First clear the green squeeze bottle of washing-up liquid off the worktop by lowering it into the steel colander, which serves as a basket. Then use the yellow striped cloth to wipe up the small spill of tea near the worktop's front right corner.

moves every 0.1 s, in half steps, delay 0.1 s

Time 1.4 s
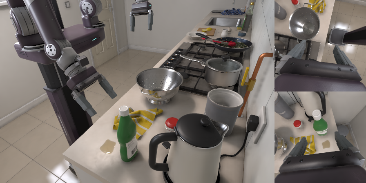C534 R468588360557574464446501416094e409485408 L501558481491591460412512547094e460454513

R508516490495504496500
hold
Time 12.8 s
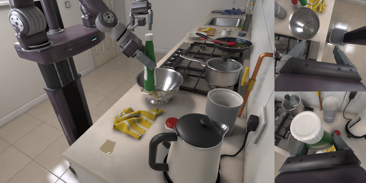C534 R513570408571571500500499400077e426478421 L501558481491591460412512547094e460453513

R540498609500470500500
R537512604500470500500
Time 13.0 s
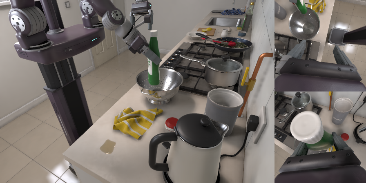C534 R517570417570571506508499400077e430478425 L501558481491591460412512547094e460453513

R534534596502472499500
R525560573501478497500
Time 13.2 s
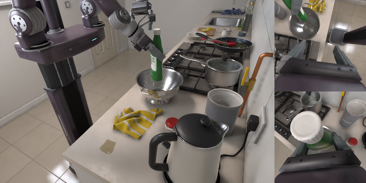C534 R522573431569571515522499402077e434480428 L501558481491591460412512547094e460453513

R513586541501488497500
R502598515e536578502
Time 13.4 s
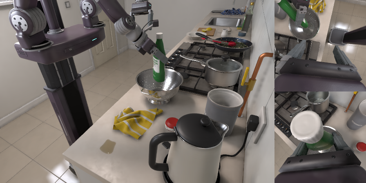C534 R525581438568571520529499404077e439486430 L501558482491591460412512547094e460453513

R496598505500498500500e531578498 Le500500500
R495580499
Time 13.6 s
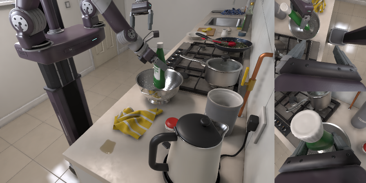C534 R526592439568571521530499404077e443494430 L501558482491591460412512547094e460454513

R495556499
R496532500
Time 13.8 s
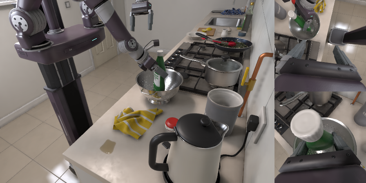C534 R526599439568571521530499405077e445502430 L501558481491591460412512547094e460453513

R496514500
R496506500
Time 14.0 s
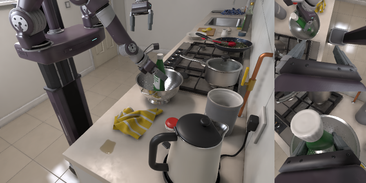C534 R526604439568571521530499405077e446506430 L501558481491591460412512547094e460453513

hold
R496504500
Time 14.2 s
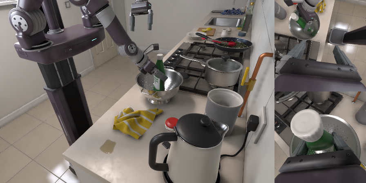C534 R526604439568570521530499405077e446506430 L501558482491591460412512547094e460453513

hold
hold
